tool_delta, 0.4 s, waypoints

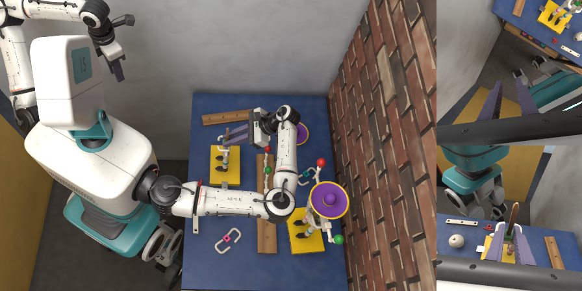R 45 1239 630, -72 69 2, 2 0 100, 19. L -312 1017 755, 0 100 -1, 59 0 -81, 30. Base. Camera 1474, 1 90 44, 100 -1 0

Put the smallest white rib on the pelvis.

R499500501500500500515 L500500500 B500500500
